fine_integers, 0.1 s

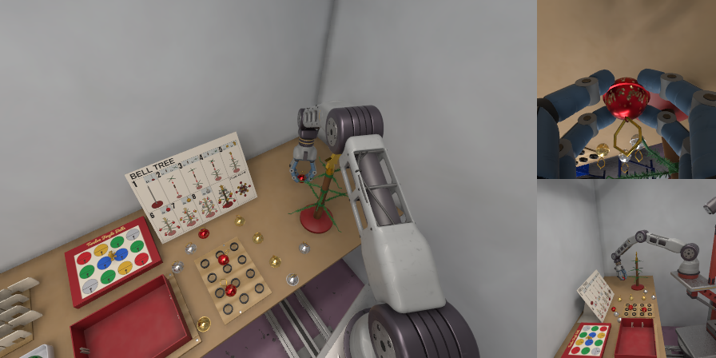R 726 -381 93, -22 29 -93, -80 -60 0, 18, tips 19 -17 146, 18 17 146, -18 18 146, -18 -17 146. Base. Camera 360 223 939, 43 -46 -78, -73 -68 0
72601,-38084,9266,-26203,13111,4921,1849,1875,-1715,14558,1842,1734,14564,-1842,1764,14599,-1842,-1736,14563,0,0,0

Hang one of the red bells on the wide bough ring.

72297,-37926,9265,-26204,13114,4916,368,1854,-1127,14359,1942,734,14160,-1742,780,14293,-1742,-651,14174,3,1,0
